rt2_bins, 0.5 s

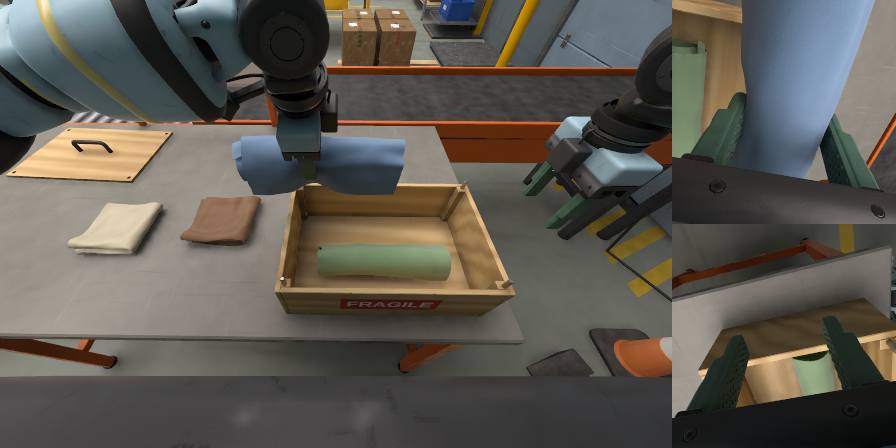R 457 -339 188, -1 1 -100, -100 2 1, 60. L 522 43 235, 35 -1 -94, 94 0 35, 56. Base. Head 0 53. Camera 196 0 482, 60 0 -80, 0 -100 0

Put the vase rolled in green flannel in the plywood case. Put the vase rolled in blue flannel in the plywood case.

0 128 127 128 128 128 128 115 130 78 115 128 128 128 137 128 128 128 128 128
